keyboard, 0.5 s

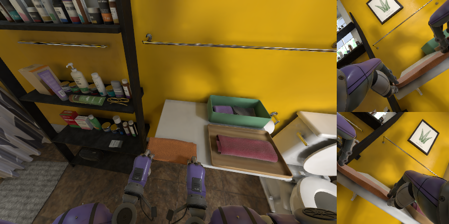R 98 512 196, 11 67 74, 11 -75 66, 1, tips 15 34 125, 23 49 125, 6 52 124, -10 43 56. L -81 513 224, 11 67 73, -10 74 -66, 1, tips 15 -36 125, 24 -51 126, 6 -52 124, -10 -42 56. Base. Head 9 45. Camera 534, 0 70 71, 100 0 0

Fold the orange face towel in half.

R> s1 z43 thumb -2 -31 4 index 1 29 1 middle 1 24 2 ring 0 -2 8 L> s1 z44 thumb 0 30 3 index 1 -29 1 middle 0 -25 2 ring 0 1 8
